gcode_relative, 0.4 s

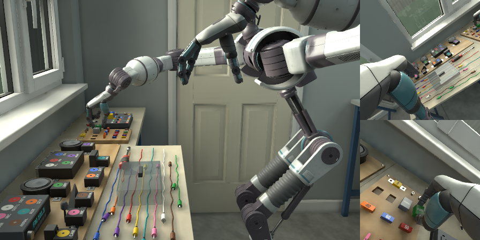R 846 -113 46, 0 0 -100, 100 6 0, 8, tips 17 38 152, 25 77 154, 9 54 87. L 362 582 369, 0 0 -100, -100 0 0, 119, tips 22 14 152, 30 -130 154, 6 -130 154. Base. Camera 445 1503 487, 0 -97 -25, -100 0 0

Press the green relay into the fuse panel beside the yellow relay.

T1 G91 G1 X-0.8 Y-4.0 Z26.1 A0.0 B0.0 C0.0 S0.0
T1 M100 (thumb) 2.5 1.4 0.0
T1 M100 (middle) 0.0 0.1 -3.5
